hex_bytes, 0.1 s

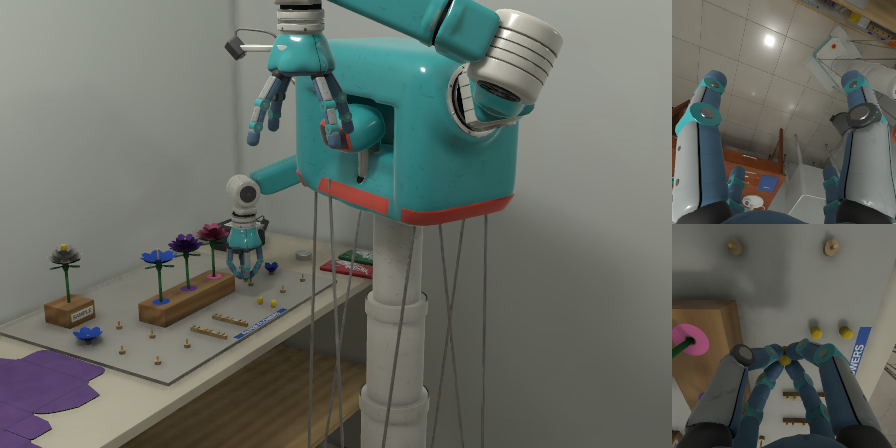R -225 710 1945, -1 100 1, 27 2 -96, 8, tips 0 -10 123, 12 0 122, 0 11 122, -10 0 122. L -44 197 1083, 0 100 0, -57 0 82, 126, tips 0 73 123, 73 0 123, 0 -73 123, -73 0 123. Base. Camera 1590, 0 29 96, 100 0 0

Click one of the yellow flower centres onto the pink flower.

7E87E36D2800800800FFF800800800800800800800800800800800800800800800800800800000800800800800800800800800800800800800800800800
